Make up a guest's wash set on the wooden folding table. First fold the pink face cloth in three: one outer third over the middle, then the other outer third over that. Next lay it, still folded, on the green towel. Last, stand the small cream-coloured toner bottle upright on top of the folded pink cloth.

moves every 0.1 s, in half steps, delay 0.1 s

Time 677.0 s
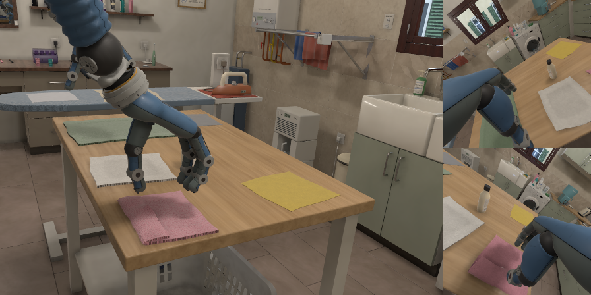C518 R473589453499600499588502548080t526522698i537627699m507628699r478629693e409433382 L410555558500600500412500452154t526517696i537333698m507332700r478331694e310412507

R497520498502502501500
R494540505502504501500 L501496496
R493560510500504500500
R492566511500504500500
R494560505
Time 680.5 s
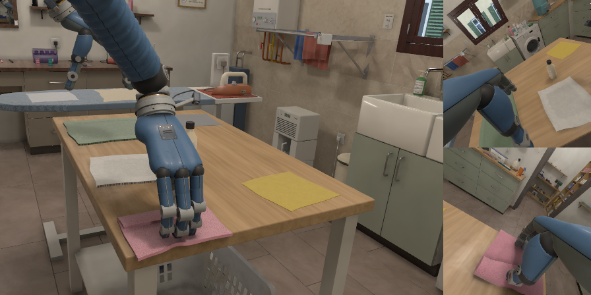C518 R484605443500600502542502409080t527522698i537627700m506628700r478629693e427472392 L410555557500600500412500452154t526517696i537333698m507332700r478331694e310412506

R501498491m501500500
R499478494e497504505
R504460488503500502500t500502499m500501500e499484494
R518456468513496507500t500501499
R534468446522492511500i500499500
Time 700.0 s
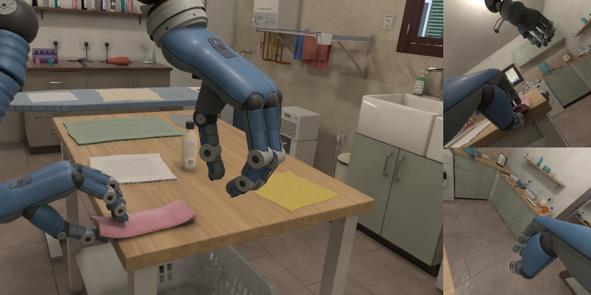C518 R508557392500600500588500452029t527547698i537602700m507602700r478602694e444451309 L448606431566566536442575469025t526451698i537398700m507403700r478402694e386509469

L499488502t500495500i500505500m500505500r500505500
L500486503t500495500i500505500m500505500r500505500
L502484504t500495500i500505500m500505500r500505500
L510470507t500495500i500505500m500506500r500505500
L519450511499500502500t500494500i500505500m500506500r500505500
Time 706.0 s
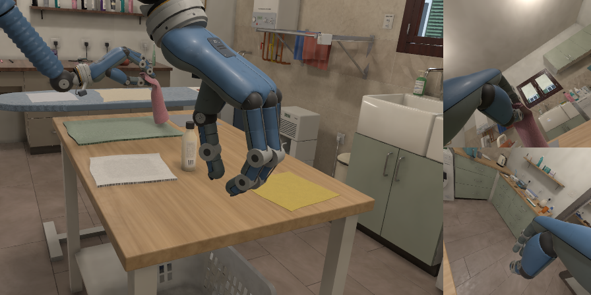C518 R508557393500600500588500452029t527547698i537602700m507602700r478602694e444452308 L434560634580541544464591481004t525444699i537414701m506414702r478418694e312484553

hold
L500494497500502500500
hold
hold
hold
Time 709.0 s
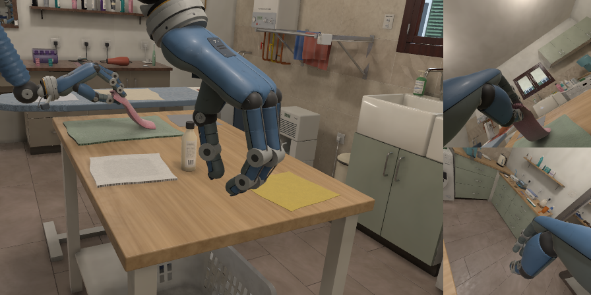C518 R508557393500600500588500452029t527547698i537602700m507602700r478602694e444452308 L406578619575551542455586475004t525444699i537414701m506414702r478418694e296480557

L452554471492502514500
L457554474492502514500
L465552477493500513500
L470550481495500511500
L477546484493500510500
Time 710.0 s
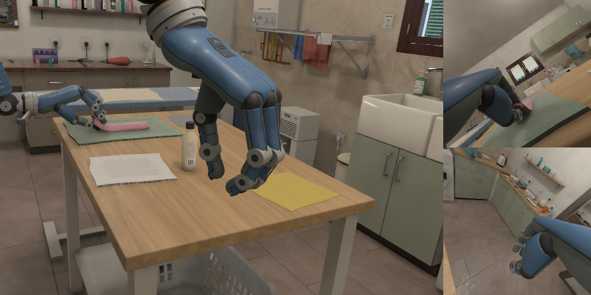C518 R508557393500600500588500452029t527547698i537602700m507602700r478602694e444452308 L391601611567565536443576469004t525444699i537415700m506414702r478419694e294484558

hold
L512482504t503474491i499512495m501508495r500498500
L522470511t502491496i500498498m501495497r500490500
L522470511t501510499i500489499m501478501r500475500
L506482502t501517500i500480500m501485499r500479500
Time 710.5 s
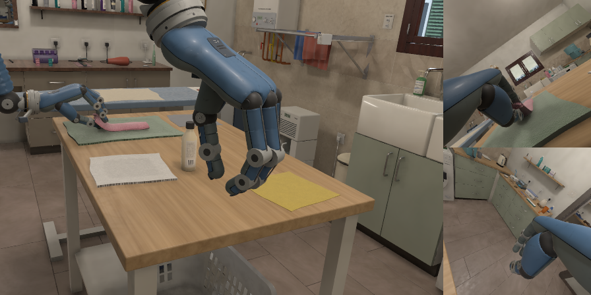C518 R508557393500600500588500452029t527547698i537602700m507602700r478602694e444452308 L393599612566566536442575469006t525444698i537413700m506412701r478415694e295482557

L482492487499500502500t501519501i500478500m500484499r500489499
L462494478498500503500t500509500i500486500m500493498r500492500
L449492471498500503500t500502500i500496500
L451486469497500505500t500499500r500496500
L458464472495502511500e510440483
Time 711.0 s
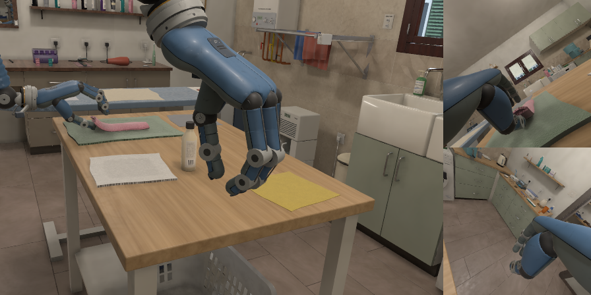C518 R508557393500600500588500452029t527547698i537602700m507602700r478602694e444452308 L389597610565568536441574468046t526461698i537389700m507390699r478390694e292477557

L472436480490502517500i500501500e531396463
L496406485485500524500e540364445
L516394484480496525500e533358433
L542402469475492514500e531382436
R498496496 L563424447470488503500
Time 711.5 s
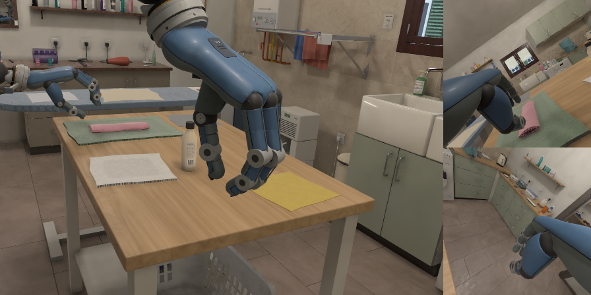C518 R508557393500600500588500452029t527547698i537602700m507602700r478602694e444452308 L384584605555578529432562461045t527461698i537390700m507390699r478390693e294453548

L577446430469484492500
L588458423468484487500
L587464420469484485500
L587466420467484484500
R498498496 L585464419468484482500
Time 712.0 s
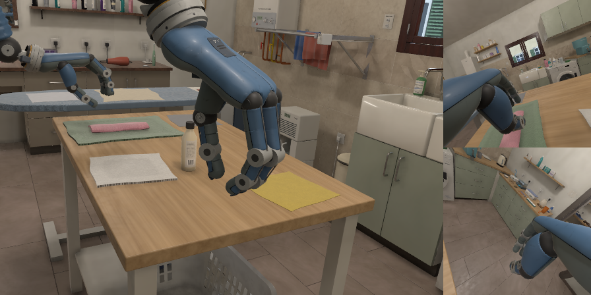C518 R508557393500600500588500452029t527547698i537602700m507602700r478602694e444452309 L401572589556582514441551438045t526461698i537390700m507390699r478389693e300439538

L587466420468484482500
L587472417469486485500
L588478418471486486500
L589486416473488486500
L591492415475488487500
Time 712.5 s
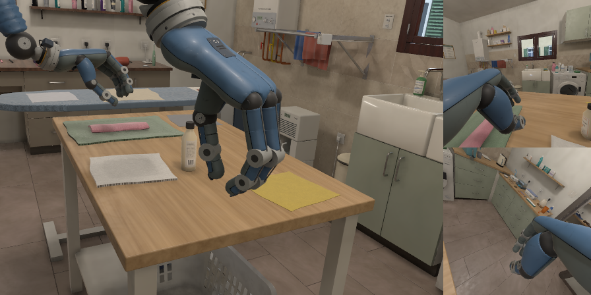C518 R508557393500600500588500452029t527547698i537602700m507602700r478602694e444452308 L423565570564576502457538418045t526461698i537390700m507390699r478389693e311436533

L589500416477488488500
L588502415478490489500
L588504415478490489500
L589502416479490488500
L587502417478490489500
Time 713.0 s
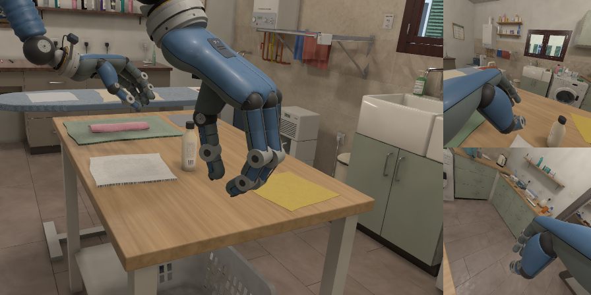C518 R508557393500600500588500452029t527547698i537602700m507602700r478602694e444452309 L445565550571570494469524408045t526461698i537390700m507390699r478389693e328438525

L582504421478490489500
L569502434483492490500
L551500450487494491500
L527498473
L508496489497500498500
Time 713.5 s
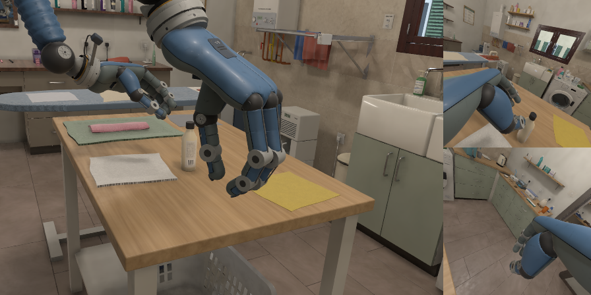C518 R508557392500600500588500452029t527547698i537602700m507602700r478602694e444451308 L463567533577563491479511403045t526461698i537390700m507390699r478389693e342443518

hold
hold
hold
hold
L514506498t500503500i500496500m500497501r500497500
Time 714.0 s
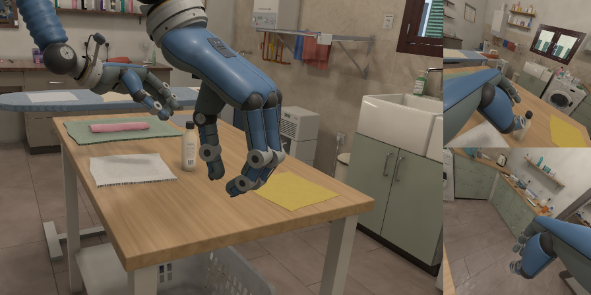C518 R508557392500600500588500452029t527547698i537602700m507602700r478602694e444452308 L465566531578562490479510403045t526461698i537390700m507390699r478389693e343444517

R497496500 L529516494t500511500i500488500m500488501r500488500
L540530489t500517500i500483500m500483500r500484500
L540536492r500487500
L533542492
L527544497
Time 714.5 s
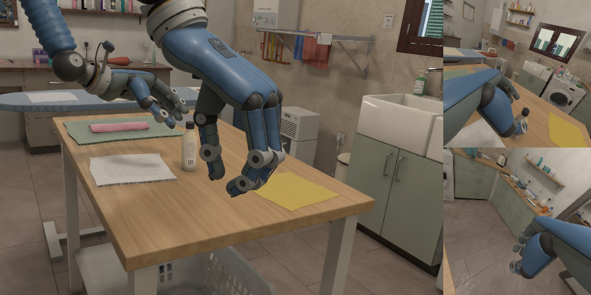C518 R508557392500600500588500452029t527547698i537602700m507602700r478602694e444452308 L472572530578562489479510403076t526476698i537374700m507374699r478374694e349449515

L521548498
L521550498
L522550496
L522548496
L520544497
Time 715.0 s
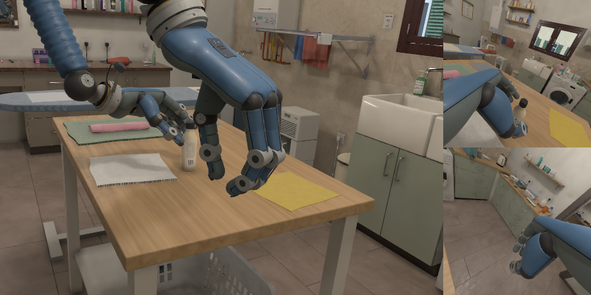C518 R508557392500600501588500452029t527547698i537602700m507602700r478602694e444451308 L478584529578562489479510403080t526478698i537373700m507372699r478372694e357461514

L515538496
L508522499
hold
hold
hold
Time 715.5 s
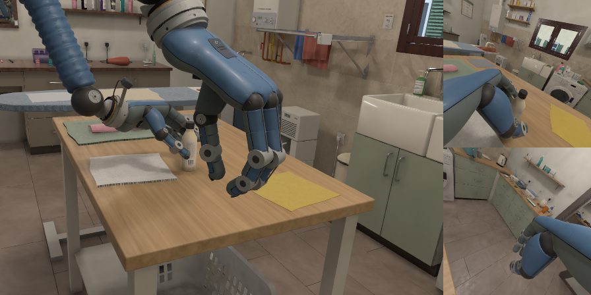C518 R508557392500600500588500452029t527547698i537602700m507602700r478602694e444451308 L482592528578562490479510403080t526478698i537373700m507372699r478372694e361469513

hold
Lt500489500i500508500m500508500r500508500
Lt500486500i500512500m500512500r500512500
Lt500487500i500512500m500512500r500512500
Lt500490500i500512500m500512500r500512500
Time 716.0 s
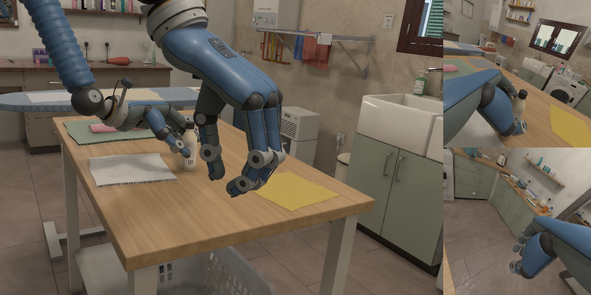C518 R508557392500600500588500452029t527547698i537602700m507602700r478602694e444451308 L482592528578562490479510403063t526469698i537380700m507380699r478379694e361468513

Lt500490500i500512500m500512500r500512500
Lt500490500i500513500m500512500r500512500
Lt500494500i500500499m500499500r500510500
Lt500495498i500502499m500500499r500503500
Lt501489496i499506498m500502498
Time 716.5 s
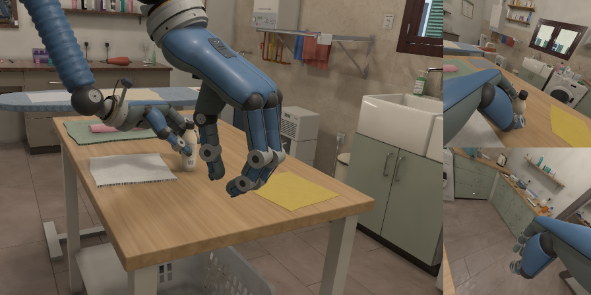C518 R508557392500600500588500452029t527547698i537602700m507602700r478602694e444451308 L482592529578562490479510403040t527459699i537393700m507393700r478398694e361468513

Lt501486496i499511498m500506498r500498500
L497484500
L497462500t501486497i500510498m500506499r500501500
L496436502t502485497
L495420504
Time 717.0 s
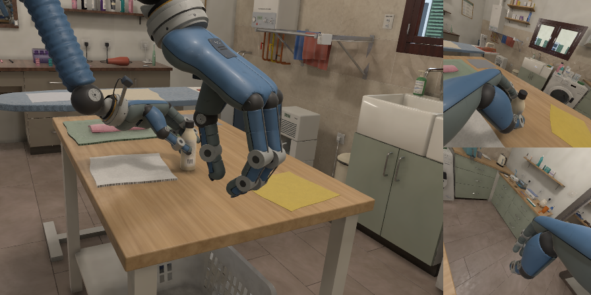C518 R508557392500600500588500452029t527547698i537602700m507602700r478602694e444451308 L482590528578562490479510403038t526457697i537394700m507393699r478398694e361467513

L481420516500498500500
L465428539500494500500e470452503
L445452564500490500500e467466516
L432474581500488500500
L423494590498486499500
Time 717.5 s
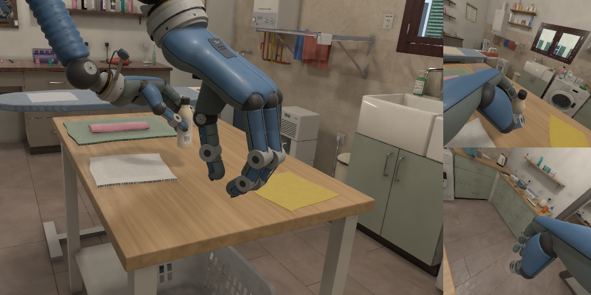C518 R508557392500600501588500452029t527547698i537602700m507602700r478602694e444452308 L477574534578562493483511402038t526457698i537394700m507393700r478399694e353453513

L421500593498484499500
L421500593500484500500
L420500591500484500500
L420500591500484500500
L420500591500482500500
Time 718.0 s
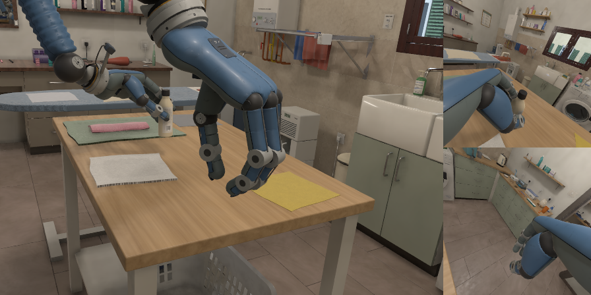C518 R508557393500600500588500452029t527547698i537602700m507602700r478602694e444452308 L459574557579562502495510401038t526457698i537394700m507393700r478399694e342450523

L422498592502482501500
L422498592502482501500
L421500589500484500500
L421500589500482500500
L421500589500482500500
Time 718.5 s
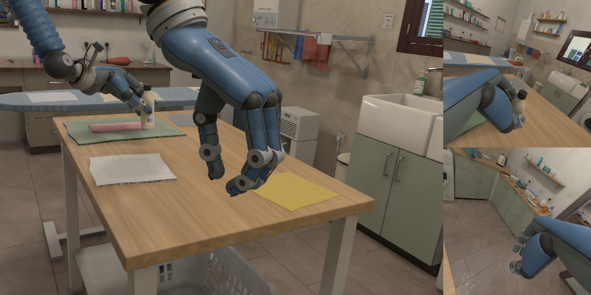C518 R508557393500600501588500452029t527547698i537602700m507602700r478602694e444452308 L441575579578562512508510401038t526457698i537394700m507393700r478399694e330450532

L423498590503482500500
L423498590502482501500
L423498590502482501500
L424496588502482501500
L425498584502484501500
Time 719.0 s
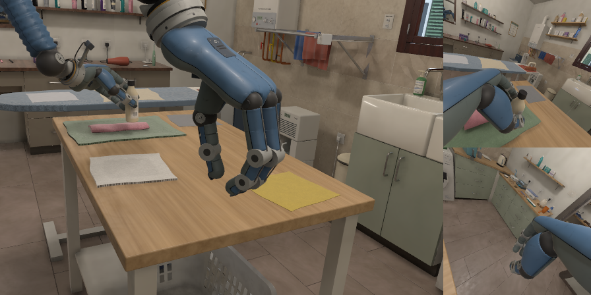C518 R508557393500600500588500452029t527547698i537602700m507602700r478602694e444452308 L423576601575562522521510403038t526457698i537394700m507393700r478399694e320451539

L433496573502486501500
L448496559501488498500
L467494536
L482496514502494501500
Lt503486497m501506498
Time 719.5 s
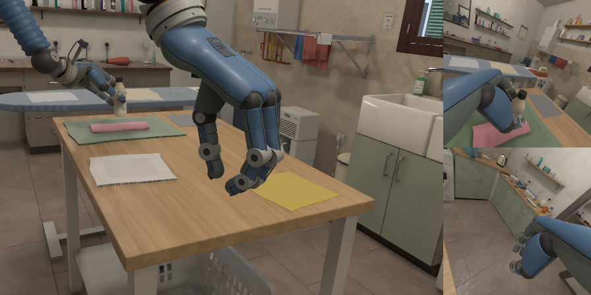C518 R508556393500600500588500452029t527547698i537602700m507602700r478602694e444452308 L409576618573561529530509405038t526457698i537394700m507393700r478399694e311453543

L501494496
hold
hold
L497494498
L498492496
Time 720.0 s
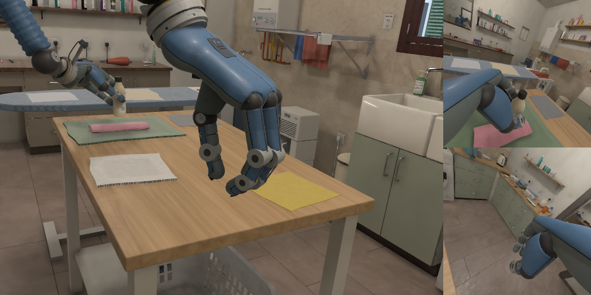C518 R508557393500600500588500452029t527547698i537602700m507602700r478602694e444452308 L409576619572562531531510406038t526457698i537394700m507393700r478399694e313453543

L497490493
hold
hold
hold
hold
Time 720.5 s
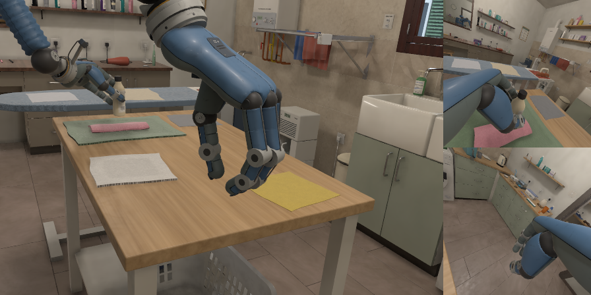C518 R508557393500600500588500452029t527547698i537602700m507602700r478602694e444452308 L409576618572562531532510406038t526457698i537394700m507393700r478399694e313452542

L498512499
L498526499
L498536499
L501532498
L500528497
L498522496
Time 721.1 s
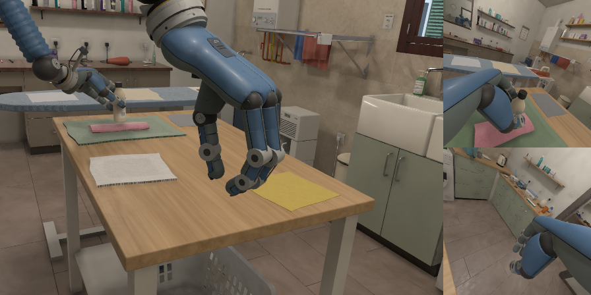C518 R508557393500600500588500452029t527547698i537602700m507602700r478602694e444452308 L409582619572562531531510406038t526457698i537394700m507393700r478399694e315458544

L498518496
L498516496
L498510496
hold
hold
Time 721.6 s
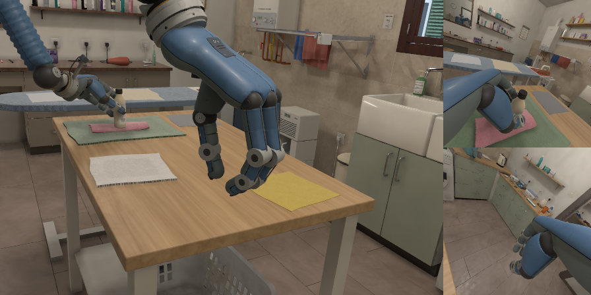C518 R508557393500600500588500452029t527547698i537602700m507602700r478602694e444452308 L409588619572562531531510406038t527457698i537394700m507393700r478399694e316462545

hold
Lt501493499i500505499m500503499
Lt500501500i500501500m500501500
Lt500501500i500498500m500498500r500498500
L500498497t500502500i500497500m500497500r500497500
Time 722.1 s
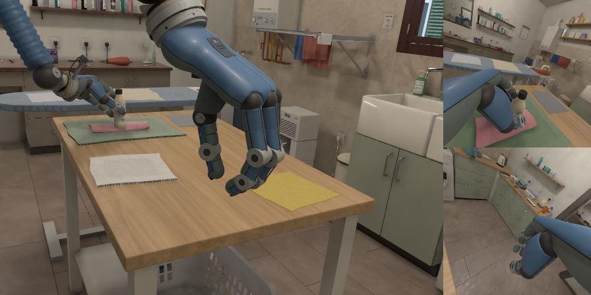C518 R508557393500600500588500452029t527547698i537602700m507602700r478602694e444452308 L409588619572562531531510406040t527459698i537394700m508393700r478399694e317462545

Lt500503500i500496500m500496500r500495500
Lt500507500i500492500m500493500r500488500
Lt500515500i500485500m500486500r500486500
Lt499516500i500484500m500484500r500480500
Lt499511500
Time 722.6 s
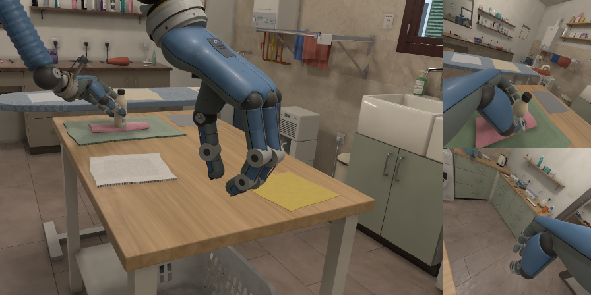C518 R508557393500600500588500452029t527547698i537602700m507602700r478602694e444452308 L409588619572562531531510406066t527471698i538379700m507380700r478383694e317462545

Lt500504500
hold
Lr500499500
Li499500500
hold
L493484495
L484466491
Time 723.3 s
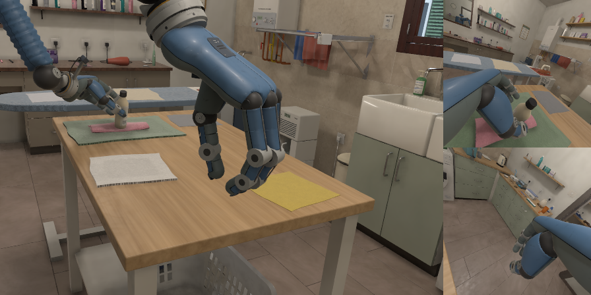C518 R508557393500600500588500452029t527547698i537602700m507602700r478602694e444452308 L409588619572562531531510406081t526478698i537372700m507372700r478372694e317462545

L477444488
L471430486
L467424484
L466424486
L467424484
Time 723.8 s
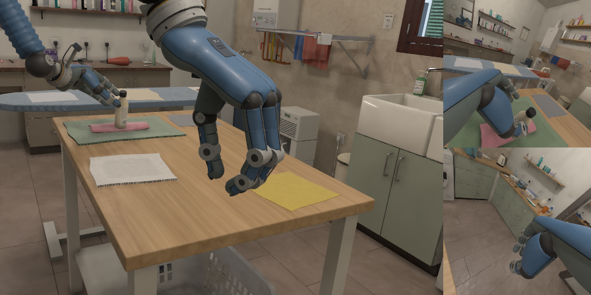C518 R508556393500600500588500452029t527547698i537602700m507602700r478602694e444452308 L404577616572562531532510406081t526478698i537372700m507372700r478372694e309452544

L465422480
L461420469
L454418455
L449418441e459432461
L447420433e458432455
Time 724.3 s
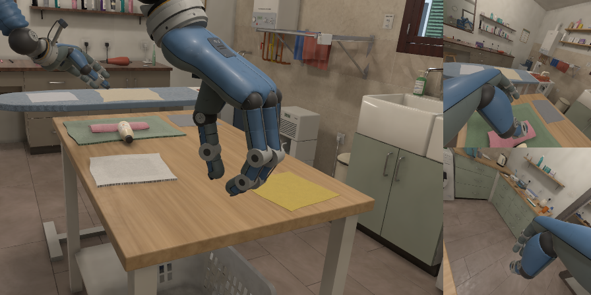C518 R508557393500600500588500452029t527547698i537602700m507602700r478602694e444452308 L395560611572562531532510406080t527478698i537372700m507372700r478372694e297437538

L453430439e464442457
L463446452e473458466
L477464471e486474478
L490482486e499490492
L496492495e508500499
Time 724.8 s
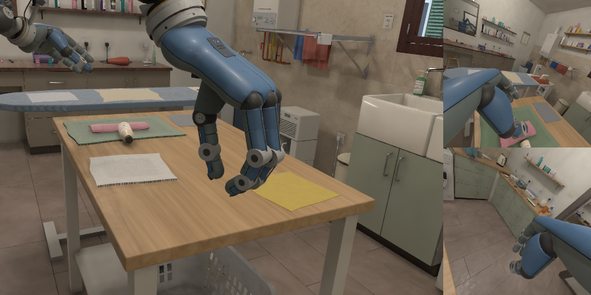C518 R508556393500600500588500452029t527547698i537602700m507602700r478602694e444452309 L385545598572562531532510406080t527478698i537372700m507372700r478372694e287423528

Le510506503
hold
hold
hold
L501496496
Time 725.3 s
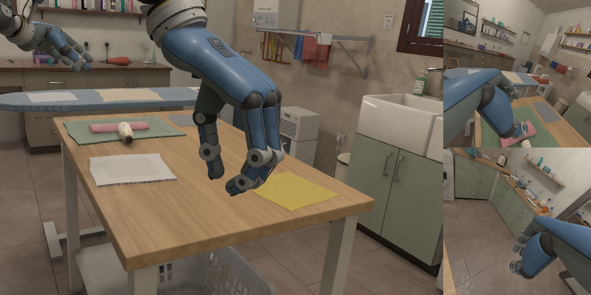C518 R508557393500600500588500452029t527547698i537602700m507602700r478602694e444452309 L385545598572562531532510406080t527478698i537372700m507372700r478372694e286423528

L502496494
hold
hold
hold
L503500495504506505500t500499500i500501500m500501500r500502500
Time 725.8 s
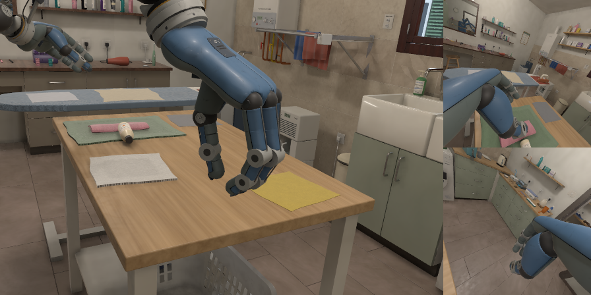C518 R508557393500600500588500452029t527547698i537602700m507602700r478602694e444452309 L385545598572562531532510406080t527478698i537372700m507372700r478372694e286423527

L512506494506510512500t500496500i500503500
L519514491510516520500t500499500i500501500
L525516489511520525500t500496500i500502500m500502500
L528520488513524529500t499500500i500500499
L528518488513524529500t500501500
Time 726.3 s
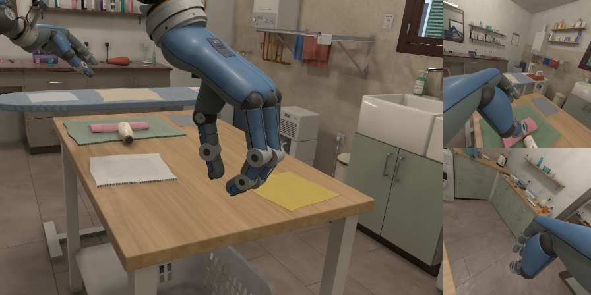C518 R508557393500600500588500452029t527547698i537602700m507602700r478602694e444452309 L389549596567569527518520404075t527475698i537375700m507374700r478373694e292422526

L528520485515524530500i500499500
L529520487515524530500t500501500
L530520485515524530500
L529522487513524529500
L530520485513524529500
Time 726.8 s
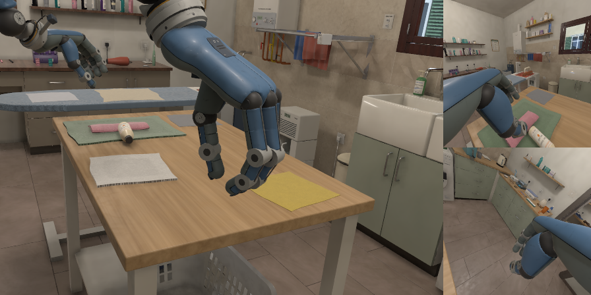C518 R508557393500600500588500452029t527547698i537602700m507602700r478602694e444452309 L395556594553582523492532406077t526476698i537374700m507374700r478373694e306421520

L529522487515524530500
L530520485516524529500
L530522485516524529500
L530522485515524528500
L529522487515524528500
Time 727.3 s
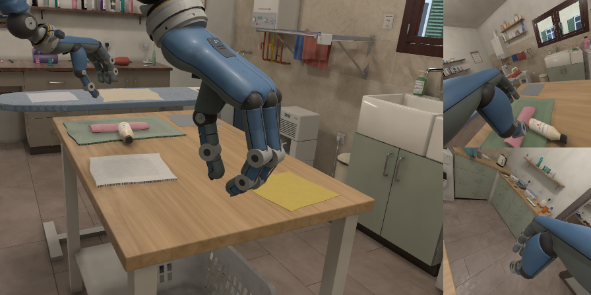C518 R508557393500600500588500452029t527547698i537602700m507602700r478602694e444452309 L402562591536590524464538415077t526476698i537374700m507374700r478373694e320422514

L529524484513524529500
L530522485515524530500
L530522482515524530500
L530522485516526529500
L529524484515524528500
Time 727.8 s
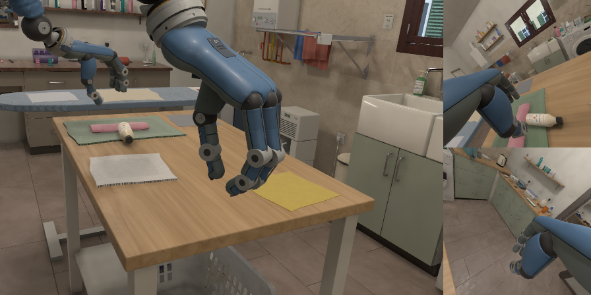C518 R508557393500600500588500452029t527547698i537602700m507602700r478602694e444452308 L409569588518594529439534429077t526476698i537374700m507374700r478373694e335425505

L530524485515524528500
L529526484515524528500
L529526484516526529500
L529526484516524529500
L530526485516524529500
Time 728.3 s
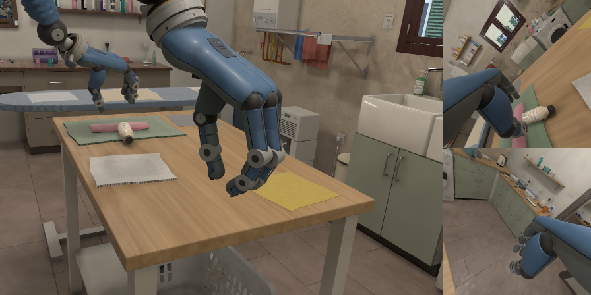C518 R508557393500600500588500452029t527547698i537602700m507602700r478602694e444452308 L415576585502592538418524447077t526476698i537374700m507374700r478373694e348430496

L529526484515524528500
L529526484515524528500
L526526484515524528500
L526524484514524525500
L521520488512520521500
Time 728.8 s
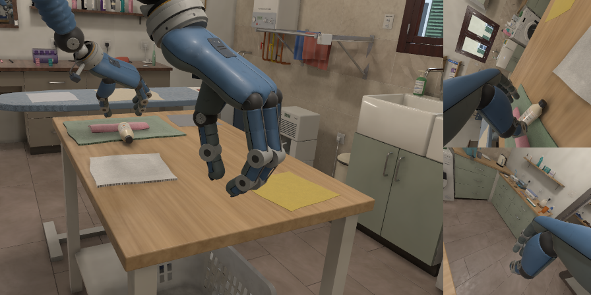C518 R508557392500600500588500452029t527547698i537602700m507602700r478602694e444452308 L422583583489586549406507467077t526476698i537374700m507374700r478374694e360438486

L514514490510514514500
L506506495505508506500
hold
hold
L496498502500500500500
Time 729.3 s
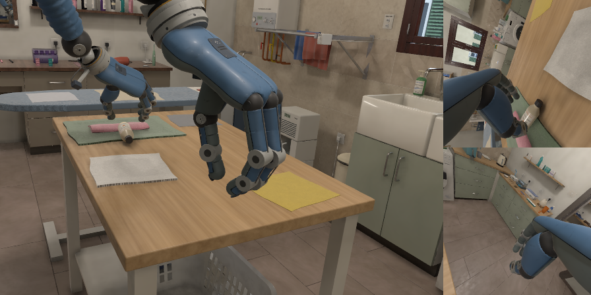C518 R508557392500600500588500452029t527547698i537602700m507602700r478602694e444451308 L425585581486582555403500475077t526476698i537374700m507374700r478374694e366443481

hold
hold
hold
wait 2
L495498504
hold
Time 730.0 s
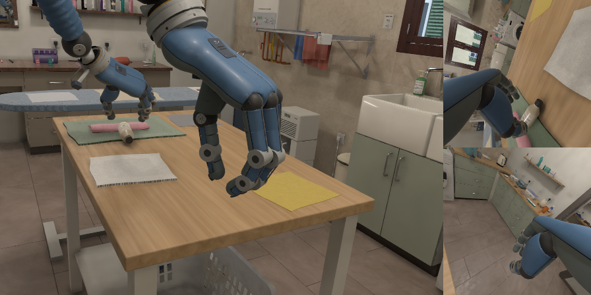C518 R508557392500600500588500452029t527547698i537602700m507602700r478602694e444452308 L425586581486582555403500475077t526476698i537374700m507374700r478374694e366443481

L495500504
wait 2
L497496500
L497498500
L497514505
L496532512
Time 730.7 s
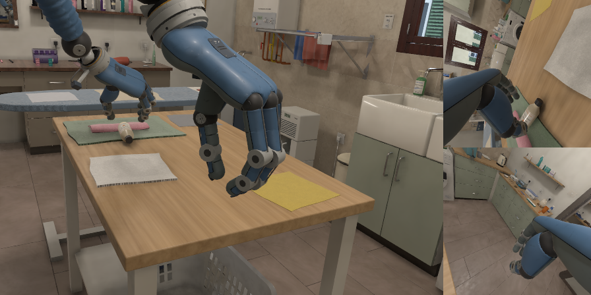C518 R508557392500600500588500452029t527547698i537602700m507602700r478602694e444452308 L424586582486582555403500475077t526476698i537374700m507374700r478374694e366443481

L494550518
L495554521
L493554520
L491550516
L493542513
